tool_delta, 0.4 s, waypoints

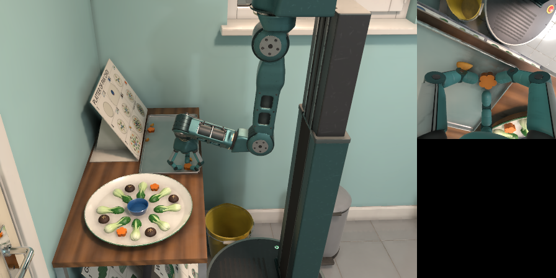R -76 930 1258, 0 100 1, -4 1 -100, 36, tips 0 -25 136, 23 13 136, -23 13 136. Base. Camera 935, 0 54 84, 100 -1 0

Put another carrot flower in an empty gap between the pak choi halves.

R498500504499500500501t500499500i500500500m500500500 B500500501
